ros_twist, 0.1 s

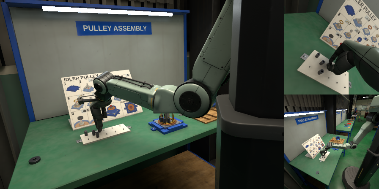R 265 616 31, 3 3 -100, 67 74 4, 1, tips 19 41 148, 22 69 150, 8 53 84, -13 48 75. Base. Camera -360 150 352, 91 34 -23, 33 -94 -7

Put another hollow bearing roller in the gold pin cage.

twist: {linear: {x: 0.020, y: -0.034, z: 0.112}, angular: {x: 0.00, y: 0.00, z: -0.09}}
gripper: {position: 0.000}
thumb: {thumb_x: 0.000, thumb_y: 0.000, thumb_z: 0.000}
index: {index_x: 0.000, index_y: 0.000, index_z: 0.000}
middle: {middle_x: 0.000, middle_y: 0.001, middle_z: -0.022}
ring: {ring_x: 0.000, ring_y: 0.000, ring_z: -0.009}
cmd_vel: {linear: {x: 0.000, y: 0.000}, angular: {z: 0.00}}
